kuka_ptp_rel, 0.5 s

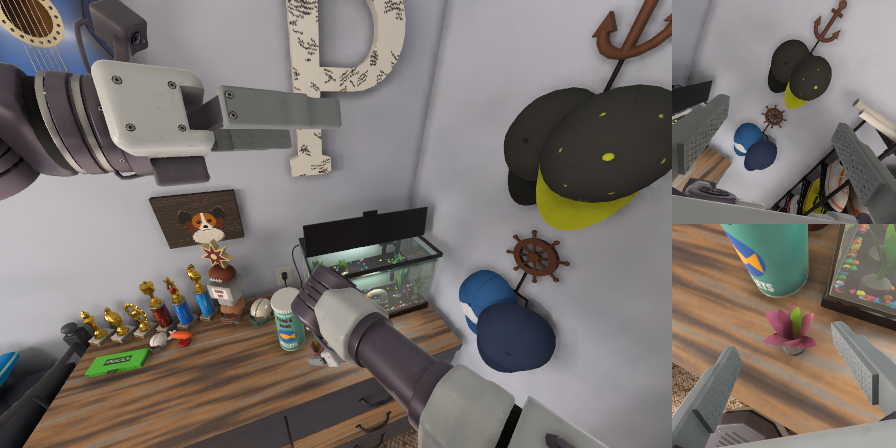R joints 83 -21 139 88 50 -45 -18, 583 -121 102, 53 38 -75, 58 -81 0, 90. L joints 98 28 -31 126 -62 -3 -34, 397 -68 800, 26 -96 -7, -92 -27 30, 104. Torso joints 891. Camera 143 -27 829, 83 -27 -49, -31 -95 0

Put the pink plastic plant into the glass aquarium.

R: PTP_REL {A1 -2.06, A2 0.63, A3 1.22, A4 -5.83, A5 -5.26, A6 2.29, A7 4.63}
R: GRIP(85.8)
L: PTP_REL {A1 -0.05, A2 0.00, A3 -0.01, A4 -0.07, A5 0.02, A6 0.02, A7 -0.10}
